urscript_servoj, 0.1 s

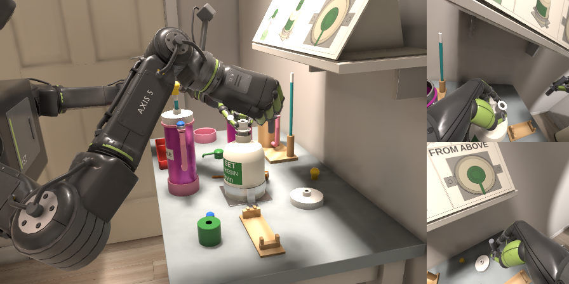R joints 80 48 -45 102 50 -84 99, 607 -236 265, 51 54 -67, 73 -68 0, 1, tips 15 36 125, 16 57 126, 7 45 63, -10 43 55, -22 42 51. L joints 81 27 -69 88 66 -43 85, 602 -58 187, 1 -84 -54, -100 -1 -1, 8, tips 18 -30 124, 17 -62 125, 7 -46 62, -10 -43 56, -22 -42 51. Torso joints 237. Base. Camera 382 -857 446, 17 92 -34, 98 -20 -5
servoj([1.3888, 0.8348, -0.7900, 1.7788, 0.8648, -1.4673, 1.7271]) # right
rq_move(253) # right
set_thumb([0.015, 0.036, 0.125]) # right
set_index([0.016, 0.057, 0.126]) # right
set_middle([0.007, 0.045, 0.063]) # right
set_ring([-0.010, 0.043, 0.055]) # right
set_little([-0.022, 0.042, 0.051]) # right
servoj([1.4207, 0.4631, -1.2053, 1.5350, 1.1564, -0.7506, 1.4773]) # left
rq_move(233) # left
set_thumb([0.018, -0.030, 0.124]) # left
set_index([0.017, -0.062, 0.125]) # left
set_middle([0.007, -0.046, 0.062]) # left
set_ring([-0.010, -0.043, 0.056]) # left
set_little([-0.022, -0.042, 0.051]) # left
set_torso([0.237])
set_base([0.000, 0.000, 0.0000])

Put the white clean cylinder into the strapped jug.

rq_move(254) # right
set_thumb([0.017, 0.047, 0.121]) # right
set_index([0.018, 0.046, 0.122]) # right
set_middle([0.007, 0.045, 0.064]) # right
set_ring([-0.010, 0.044, 0.055]) # right
set_little([-0.021, 0.042, 0.051]) # right
servoj([1.4085, 0.4651, -1.2074, 1.5384, 1.1465, -0.7431, 1.4791]) # left
rq_move(255) # left
set_thumb([0.020, -0.050, 0.117]) # left
set_index([0.019, -0.042, 0.117]) # left
set_middle([0.007, -0.045, 0.063]) # left
set_little([-0.021, -0.042, 0.051]) # left
set_base([0.000, 0.000, 0.0003])
